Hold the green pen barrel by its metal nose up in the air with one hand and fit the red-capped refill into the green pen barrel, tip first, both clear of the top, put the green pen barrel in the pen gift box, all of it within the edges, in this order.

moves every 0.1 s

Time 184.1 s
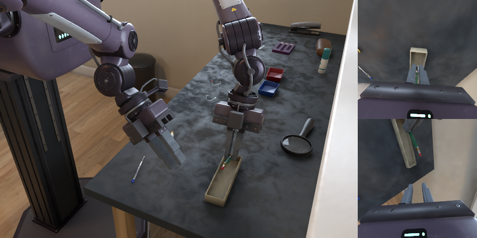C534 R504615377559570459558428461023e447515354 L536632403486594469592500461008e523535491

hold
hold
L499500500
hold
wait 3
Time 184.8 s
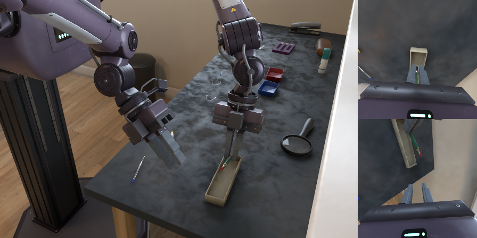C534 R504615377559570459558428461023e447515354 L536633402487594469592500461008e523535490

L499500500501500499500
L498502500504500498500
L498504500506500497500
L499505500508500496500
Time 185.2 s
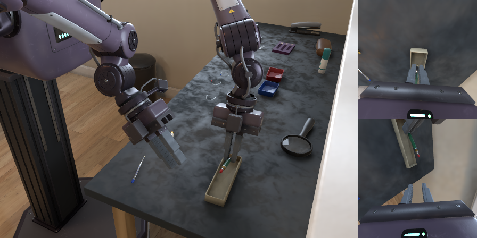C534 R504615377559570459558428461023e447515354 L536634402489596474592500461008e522534487

L500506500510500495500
L499506500511500495500
L499507501511500496500
L499507501510500496500
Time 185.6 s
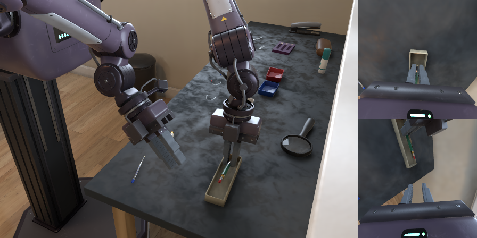C534 R504615377559570459558428461023e447515354 L536637402495599489592500461008e518534475

L499507501509500496500
L499505501506500496500
L499504501504500498500
L499503501502500499500
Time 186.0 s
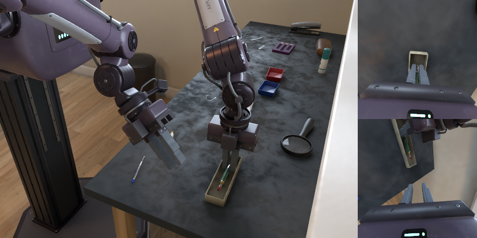C534 R504615377559570459558428461023e447515354 L536640402500600499592500461008e514535467

Le500507498
hold
hold
L499499501500500500504
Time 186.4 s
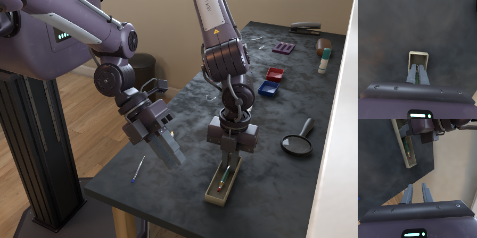C534 R504615377559570459558428461023e447515354 L536640402500600500592500461008e514537467

hold
hold
hold
hold
L499497502
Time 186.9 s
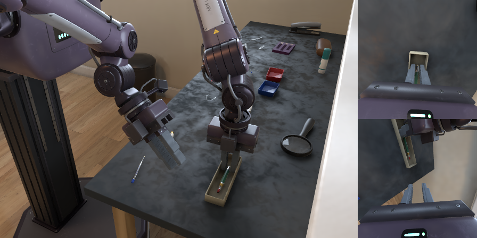C534 R504615377559570459558428461023e447515354 L536640402500600500592500461012e514537467

L499493502
L500485501
L500476501
L499468501
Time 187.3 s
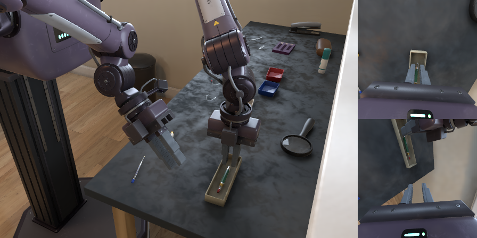C534 R504615377559570459558428461023e447515354 L536634402500600500592500461012e515533468

L498463502500500500528
L496466504
L496472505
L496482505
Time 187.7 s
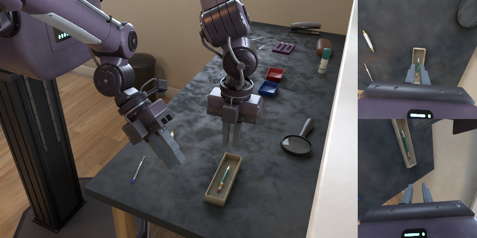C534 R504615377559569459558428461023e447515354 L535620403501600500592499461017e514525472

L496491504
hold
hold
hold
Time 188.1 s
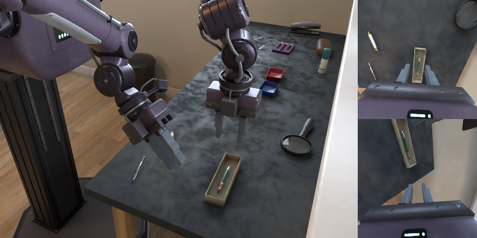C534 R504615377559570459558428461023e447515354 L534618404501600500592500461040e514524473

hold
hold
hold
hold
